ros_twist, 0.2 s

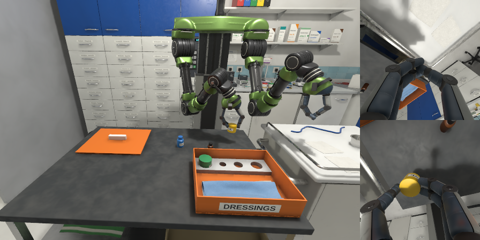R 460 19 983, 2 1 -100, -22 -97 -2, 34, tips 0 -47 146, 12 4 144, -12 4 144. L 587 312 1083, 22 4 -98, 75 64 19, 0, tips 0 0 140, 12 0 144, -12 4 142. Base. Camera 1203 -208 1318, -92 -2 -39, -3 100 1

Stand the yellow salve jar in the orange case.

right_twist: {linear: {x: 0.189, y: 0.041, z: 0.051}, angular: {x: 0.08, y: -0.11, z: 0.75}}
right_gripper: {position: 0.019}
right_thumb: {thumb_x: 0.000, thumb_y: 0.000, thumb_z: 0.000}
right_index: {index_x: 0.000, index_y: 0.000, index_z: 0.000}
right_middle: {middle_x: 0.000, middle_y: 0.000, middle_z: 0.000}
left_twist: {linear: {x: 0.000, y: 0.000, z: 0.000}, angular: {x: 0.00, y: 0.00, z: 0.00}}
left_gripper: {position: 0.000}
left_thumb: {thumb_x: 0.000, thumb_y: 0.000, thumb_z: 0.000}
left_index: {index_x: 0.000, index_y: 0.000, index_z: 0.000}
left_middle: {middle_x: 0.000, middle_y: 0.000, middle_z: 0.000}
cmd_vel: {linear: {x: 0.000, y: 0.000}, angular: {z: 0.00}}
